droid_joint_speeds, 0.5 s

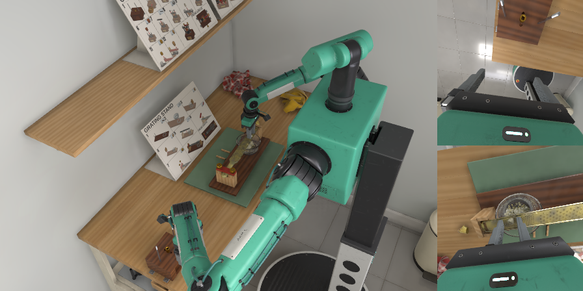R joints 50 55 -77 102 64 -75 -135, 516 -313 112, -1 0 -100, -6 100 0, 29. L joints 31 82 -58 126 68 -74 46, 379 405 201, -1 0 -100, 1 -100 0, 110. Torso joints 841. Base. Camera -179 1010 1483, 40 -60 -69, -86 -51 -6

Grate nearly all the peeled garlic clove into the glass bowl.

[-0.02, 0.00, -0.01, 0.00, -0.02, 0.02, 0.01, 0.73, 0.00, 0.00, 0.00, 0.00, 0.00, 0.00, 0.00, 0.00, 0.000, 0.000, 0.000, 0.000]
